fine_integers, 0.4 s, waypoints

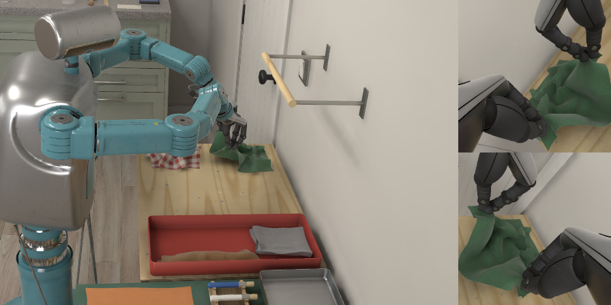R 595 121 88, -1 0 -100, 88 47 0, 0, tips 14 37 125, 19 49 125, 4 48 126. L 583 253 87, 0 0 -100, -97 24 0, 0, tips 13 -40 125, 19 -47 124, 5 -50 125. Base. Camera 247 -1697 1019, 16 87 -46, 99 -14 8
59471,12105,8801,-16184,-26854,-8,0,1435,3675,12530,1936,4942,12525,414,4824,12560,58347,25270,8698,-19367,24722,-3,0,1313,-4020,12506,1946,-4653,12429,457,-5011,12542,0,0,0

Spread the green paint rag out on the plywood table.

59273,9747,13690,-16313,-26790,-11,0,1688,6017,11649,1946,3317,11862,475,4139,12187,58539,24673,13750,-18997,24998,-8,0,1732,-6400,11549,1935,-3436,11830,492,-4247,12162,-1,-10,1
